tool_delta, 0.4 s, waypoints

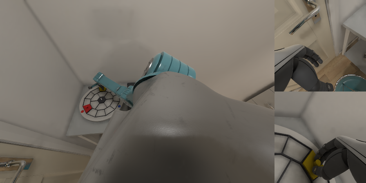R -314 628 541, 0 100 0, -45 0 89, 13, tips 14 32 123, 24 61 125, 7 58 125. L -297 500 -98, 44 88 18, 90 -44 -5, 60, tips 15 -9 124, 21 -84 125, 4 -84 125. Base. Head -73 52. Camera 672, 0 78 62, 100 0 0

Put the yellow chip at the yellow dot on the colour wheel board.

R486485467500500499517t501493501i500507501m499510500 L500500500500500500501t500500500i500500500m500500500 B500500501
